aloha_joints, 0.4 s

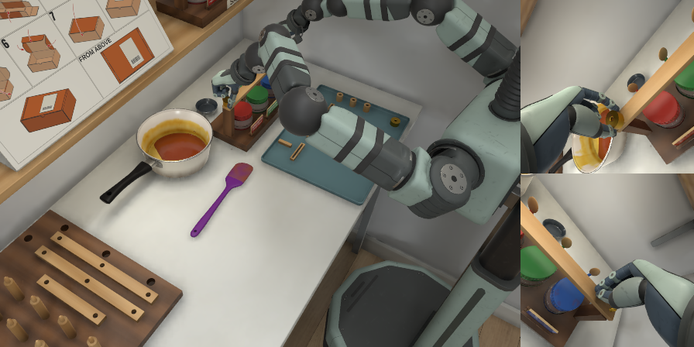R joints 127 -17 -1 60 -7 -28 12, 682 -37 147, 1 -1 -100, 98 18 1, 0, tips 13 37 104, 20 41 105, 6 40 104, -8 36 47. L joints 117 28 68 75 68 7 -32, 638 207 149, 0 1 -100, -98 -19 0, 5, tips 0 -26 105, 25 -50 106, 6 -37 59, -8 -35 52. Torso joints 696. Base. Camera -48 888 971, 42 -50 -76, -74 -67 3
[2.038, 0.482, 1.192, 1.314, 1.186, 0.117, -0.563, 0.07, 0.000, -0.026, 0.105, 0.025, -0.050, 0.106, 0.006, -0.037, 0.059, -0.008, -0.035, 0.052, 2.223, -0.305, -0.011, 1.051, -0.128, -0.488, 0.214, 0.00, 0.013, 0.037, 0.104, 0.020, 0.041, 0.105, 0.006, 0.040, 0.104, -0.008, 0.036, 0.047, 0.696, 0.000, 0.000, 0.000]

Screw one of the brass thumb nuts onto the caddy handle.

[2.037, 0.480, 1.191, 1.309, 1.184, 0.115, -0.567, 0.20, 0.007, -0.018, 0.105, 0.018, -0.060, 0.106, 0.006, -0.037, 0.059, -0.008, -0.035, 0.053, 2.214, -0.306, -0.012, 1.052, -0.127, -0.490, 0.212, 0.00, 0.014, 0.049, 0.099, 0.018, 0.035, 0.103, 0.005, 0.036, 0.102, -0.008, 0.036, 0.047, 0.696, 0.000, 0.000, 0.000]
